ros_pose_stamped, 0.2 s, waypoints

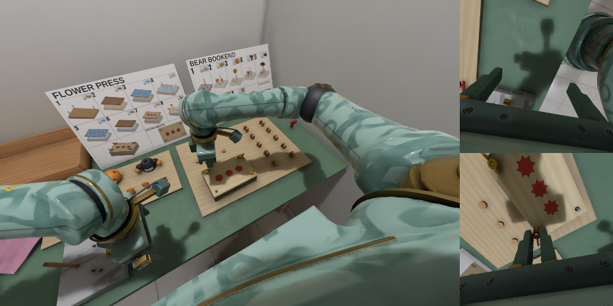R 425 -109 932, 2 -1 -100, -94 34 -2, 12. L 287 101 945, 0 -1 -100, -100 -10 0, 110. Base. Camera 138 -35 1352, 54 -28 -79, -46 -89 0
right_pose: {position: {x: 0.4251, y: -0.1086, z: 0.9318}, orientation: {x: -0.574, y: 0.819, z: -0.009, w: 0.005}}
right_gripper: {position: 0.0125}
left_pose: {position: {x: 0.2869, y: 0.1013, z: 0.9450}, orientation: {x: 0.741, y: -0.671, z: 0.002, w: 0.004}}
left_gripper: {position: 0.1100}
base: {forward: 0.0000, left: 0.0000, turn_left: 0.000}

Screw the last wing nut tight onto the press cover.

right_pose: {position: {x: 0.3745, y: -0.0944, z: 0.9333}, orientation: {x: -0.653, y: 0.757, z: -0.006, w: -0.001}}
right_gripper: {position: 0.0000}
left_pose: {position: {x: 0.2870, y: 0.1013, z: 0.9450}, orientation: {x: 0.741, y: -0.671, z: 0.002, w: 0.004}}
base: {forward: 0.0001, left: 0.0000, turn_left: 0.000}
